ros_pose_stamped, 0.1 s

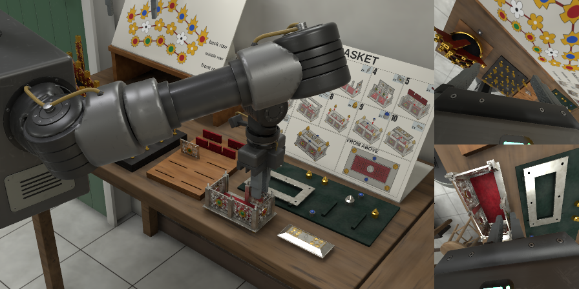R 480 -257 60, 1 0 -100, 97 22 0, 16. L 535 318 287, 0 0 -100, 64 -77 0, 110. Base. Camera -223 -975 788, 54 66 -52, 78 -63 1
right_pose: {position: {x: 0.4797, y: -0.2569, z: 0.0596}, orientation: {x: 0.623, y: 0.782, z: 0.001, w: 0.003}}
right_gripper: {position: 0.0163}
left_pose: {position: {x: 0.5355, y: 0.3182, z: 0.2875}, orientation: {x: 0.940, y: 0.340, z: 0.000, w: 0.002}}
left_gripper: {position: 0.1100}
base: {forward: 0.0000, left: 0.0000, turn_left: 0.000}

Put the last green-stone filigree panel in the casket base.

right_pose: {position: {x: 0.4795, y: -0.2552, z: 0.0747}, orientation: {x: 0.623, y: 0.782, z: 0.001, w: 0.003}}
right_gripper: {position: 0.0243}
left_pose: {position: {x: 0.5355, y: 0.3183, z: 0.2874}, orientation: {x: 0.940, y: 0.340, z: 0.000, w: 0.002}}
